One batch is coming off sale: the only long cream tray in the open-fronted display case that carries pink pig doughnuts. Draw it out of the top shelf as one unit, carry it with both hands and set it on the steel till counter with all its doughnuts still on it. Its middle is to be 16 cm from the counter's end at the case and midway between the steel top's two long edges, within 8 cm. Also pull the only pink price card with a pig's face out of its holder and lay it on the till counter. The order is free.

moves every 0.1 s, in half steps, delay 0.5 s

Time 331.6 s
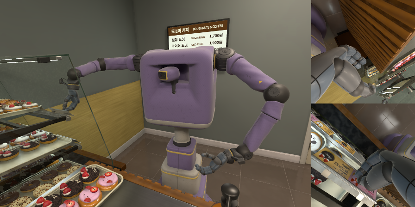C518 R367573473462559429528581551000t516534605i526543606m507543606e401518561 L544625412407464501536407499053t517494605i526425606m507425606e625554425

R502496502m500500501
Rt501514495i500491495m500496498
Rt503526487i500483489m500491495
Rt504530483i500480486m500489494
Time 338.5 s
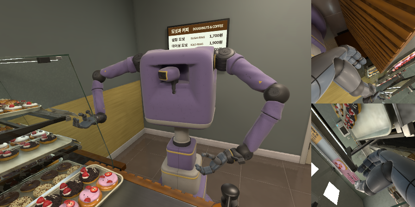C518 R388583464497425434461562431017t516524605i526557607m507557607e399537542 L544625412407464501536407499053t517494605i526425606m507425606e625554425

R497486492
R500490498
R500494502
hold
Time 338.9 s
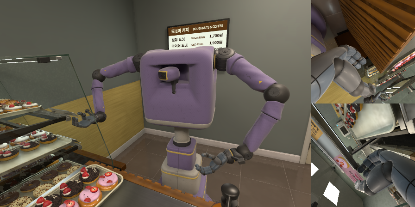C518 R388579461497425434461562431017t516524605i526557607m507557607e399535543 L544625412407464501536407499053t517494605i526425606m507425606e625554425

Rt501504500i500495500m500495500
hold
Ri500495500m500495500
Rt500503500i500495500m500495500
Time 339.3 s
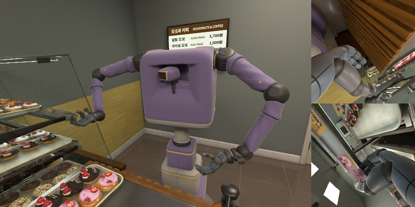C518 R387578460497425434461562431017t516524605i526557607m507557607e399534544 L544625412407464501536407499053t517494605i526425606m507425606e625554425

Rt500503500i500495500m500495500
Rt500503500i500495500m500495500
Rt500503500i500495500m500495500
Rt500503500
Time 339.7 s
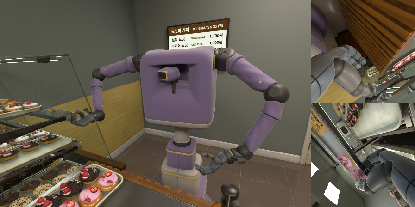C518 R387578460497425434461562431009t517527605i526552607m507552607e399534544 L544625412407464501536407499053t517494605i526425606m507425606e625554425

Rt500503501i500499500
Rt500499500i500499499
Rt500503499i500496498m500498499
Rt501507497i500494497m500496498
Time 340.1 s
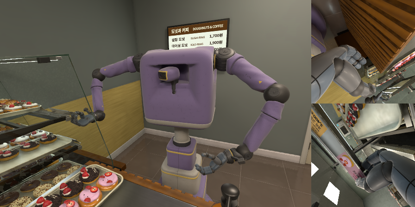C518 R387578460497425434461562431001t517530605i526546607m507546607e399534544 L544625412407464501536407499053t517494605i526425606m507425606e625554425

Rt501509497i500493497
hold
Rt500508497i500493497m500496498
hold
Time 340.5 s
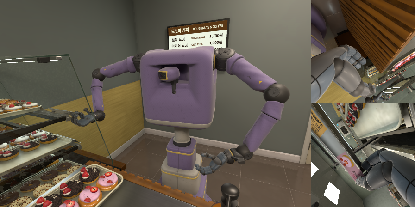C518 R387578460497425434461562431000t517531606i526545607m507545607e399535544 L544625412407464501536407499053t517494605i526425606m507425606e625554425

hold
hold
R508498499
R514498495
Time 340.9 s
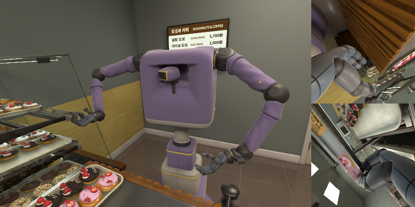C518 R387578460497425434462562431000t517532605i526544606m507544606e399534544 L544625412407464501536407499053t517494605i526425606m507425606e625554425

R519498492
R523496490
R527496488
R527498488
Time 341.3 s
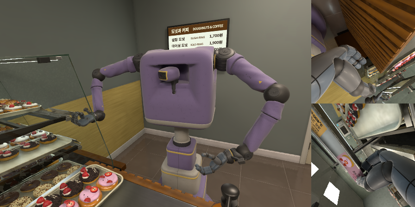C518 R388578460497425434462562431000t517532605i526544606m507544606e399535543 L544625412407464501536407499053t517494605i526425606m507425606e625554425

R525498488
R523498490
R519498492
R516498495
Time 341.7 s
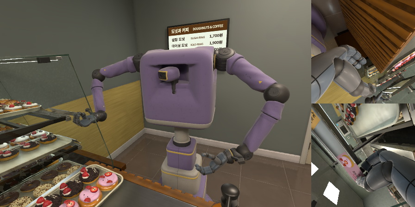C518 R392578457497425434461562431000t517532605i526544606m507544606e399536542 L544625412407464501536407499053t517494605i526425606m507425606e625554425

R510498497
hold
hold
hold
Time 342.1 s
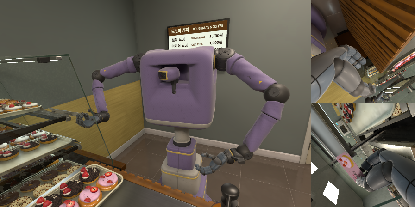C518 R397578455496425434461562431000t517532605i526544606m507544606e399537540 L544625412407464501536407499053t517494605i526425606m507425606e625554425

hold
hold
R500496502
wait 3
R502496504511502493500
R502496504523502486500
